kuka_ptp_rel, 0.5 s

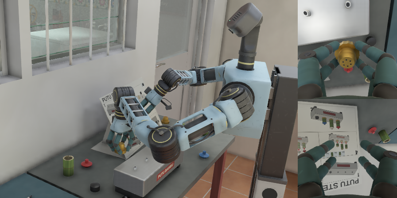R joints 59 45 -67 129 -138 86 169, 475 -95 206, 55 14 -82, 2 98 18, 46, tips 19 -31 131, 19 31 131, -19 31 131, -19 -31 131. L joints 58 38 -58 100 -114 104 114, 482 170 159, 1 0 -100, 46 89 1, 26, tips 20 20 129, 19 -21 130, -19 -22 130, -19 21 130. Torso joints 738. Base. Camera 119 1395 826, 20 -92 -33, -97 -23 7

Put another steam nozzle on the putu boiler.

R: PTP_REL {A1 0.04, A2 -0.02, A3 0.03, A4 -0.02, A5 0.05, A6 0.02, A7 -0.02}
R: GRIP(45.7)
L: PTP_REL {A1 -1.66, A2 11.04, A3 2.28, A4 14.31, A5 6.45, A6 0.59, A7 30.30}
L: GRIP(10.5)
